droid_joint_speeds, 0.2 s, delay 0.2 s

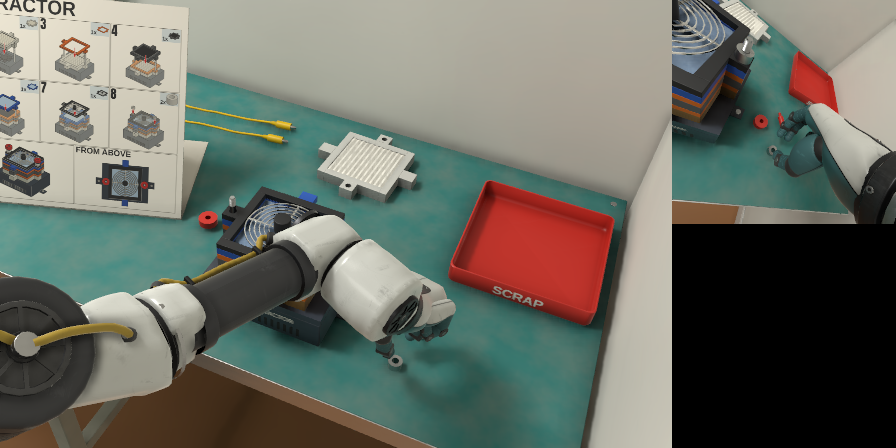R joints 3 51 65 60 -41 -12, 402 -629 48, 0 0 -100, 98 -20 0, 22, tips 16 31 123, 23 68 125, 6 69 124, -10 40 64, -21 39 58. Torso joints 451. Base. Camera -125 -735 733, 68 25 -69, 39 -92 6

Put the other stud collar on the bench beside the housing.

[-0.30, 0.39, 0.78, -0.22, -0.19, 0.90, 0.72, -0.004, -0.016, 0.004, 0.000, 0.000, 0.000, 0.000, 0.000, 0.000, 0.000, 0.000, 0.000, 0.000, 0.000, 0.000, 0.000, 0.000, 0.000, 0.00]
